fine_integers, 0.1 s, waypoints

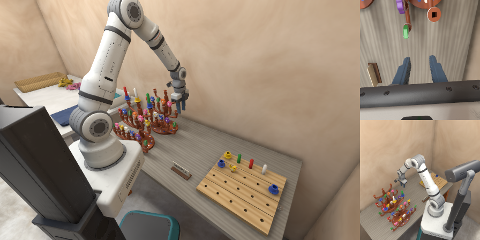R 494 -235 201, 1 0 -100, 89 -46 1, 34. Base. Camera -350 -426 667, 82 20 -53, 19 -98 -8
49377,-23457,20059,26789,16290,174,3439,0,0,0

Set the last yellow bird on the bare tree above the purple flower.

43073,-30464,17465,26777,16290,56,3342,86,-1,3
